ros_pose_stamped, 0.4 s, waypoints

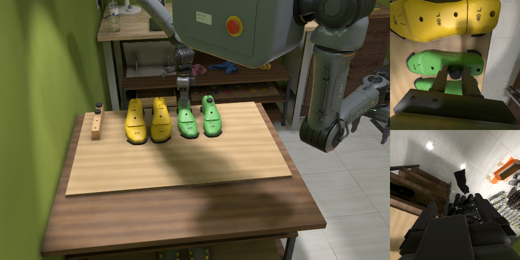R 425 -277 162, 0 0 -100, 0 -100 0, 94. L 233 438 107, 0 0 -100, 80 60 0, 35. Base. Camera -768 -568 892, 61 57 -55, 68 -73 -1
right_pose: {position: {x: 0.4246, y: -0.2766, z: 0.1623}, orientation: {x: 1.000, y: 0.000, z: 0.000, w: 0.000}}
right_gripper: {position: 0.0940}
left_pose: {position: {x: 0.2333, y: 0.4376, z: 0.1072}, orientation: {x: 0.445, y: 0.896, z: 0.001, w: 0.002}}
left_gripper: {position: 0.0352}
base: {forward: 0.0000, left: 0.0000, turn_left: 0.000}

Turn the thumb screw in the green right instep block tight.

right_pose: {position: {x: 0.4247, y: -0.2765, z: 0.1623}, orientation: {x: 1.000, y: 0.000, z: 0.000, w: 0.000}}
left_pose: {position: {x: 0.2344, y: 0.4378, z: 0.1071}, orientation: {x: 0.017, y: 1.000, z: -0.002, w: 0.000}}
base: {forward: 0.0000, left: -0.0001, turn_left: 0.000}
